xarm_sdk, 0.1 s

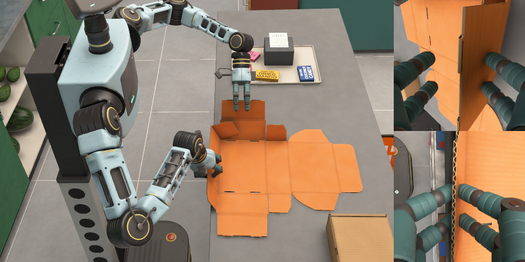R 346 -75 917, 26 34 -90, 96 0 28, 0, tips 18 -9 128, 19 4 127, -19 4 127, -19 -8 128. L 448 134 1005, -1 -67 -75, 1 75 -67, 50, tips 18 34 131, 19 -33 131, -19 -33 131, -19 34 131. Base. Camera 405 -1112 2070, -7 73 -68, 100 4 -5
right.set_servo_cartesian([346.2, -75.0, 916.6, 162.6, -19.1, 96.1])
right.set_gripper_position(0)
right.move_thumb(18.5, -8.5, 128.1)
right.move_index(18.6, 4.1, 127.4)
right.move_middle(-18.6, 4.5, 127.4)
right.move_ring(-18.6, -7.9, 128.2)
left.set_servo_cartesian([447.7, 133.6, 1004.7, -138.2, -0.1, 179.3])
left.set_gripper_position(381)
left.move_thumb(18.5, 33.7, 131.2)
left.move_index(18.6, -32.6, 130.8)
left.move_middle(-18.6, -32.7, 130.7)
left.move_ring(-18.6, 33.6, 131.1)
base.move(0.0, 0.0, 0.0)

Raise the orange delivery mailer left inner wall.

right.set_servo_cartesian([346.0, -74.7, 916.7, 162.6, -19.1, 96.3])
right.move_thumb(18.5, 9.9, 117.5)
right.move_index(18.6, -22.7, 108.3)
right.move_middle(-18.6, -24.7, 105.9)
right.move_ring(-18.6, 25.1, 102.3)
left.set_servo_cartesian([447.4, 76.3, 1010.2, -137.9, -0.1, 179.3])
left.set_gripper_position(378)
left.move_thumb(19.3, 32.7, 131.2)
left.move_index(18.6, -33.4, 130.9)
left.move_middle(-18.6, -33.0, 130.8)
left.move_ring(-18.6, 32.7, 131.1)
